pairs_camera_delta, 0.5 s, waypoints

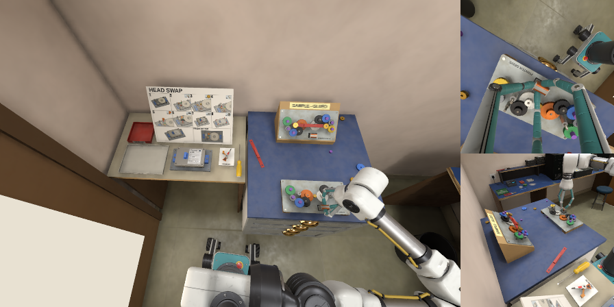R 416 228 848, 1 48 88, -100 -3 3, 17, tips 0 -13 198, 14 8 199, -13 8 199. Base. Camera 908, -1 -48 -88

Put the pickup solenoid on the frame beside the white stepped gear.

position x=+0 y=+3 z=+7 grip=-15 thumb thumb_x=+0 thumb_y=+8 thumb_z=-2 index index_x=-15 index_y=-7 index_z=-5 middle middle_x=+15 middle_y=-7 middle_z=-6 | base forward=+0 left=+0 turn_left=+0.0
